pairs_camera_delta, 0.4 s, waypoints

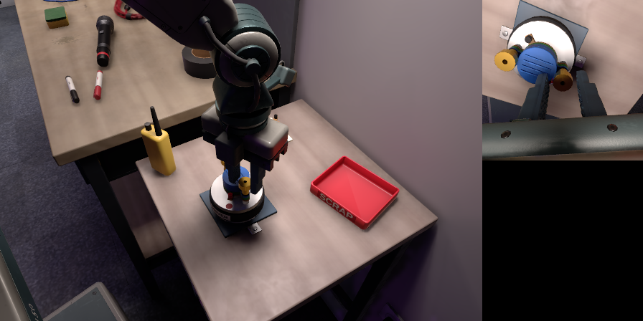R 6 30 536, 2 69 73, 83 40 -40, 30. Base. Camera 511, -2 -69 -73

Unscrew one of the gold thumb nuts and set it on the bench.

position x=+0 y=+0 z=+0 rotation rx=-0.9 ry=-23.8 rz=-25.1 grip=-30 | base forward=+0 left=+0 turn_left=+0.0
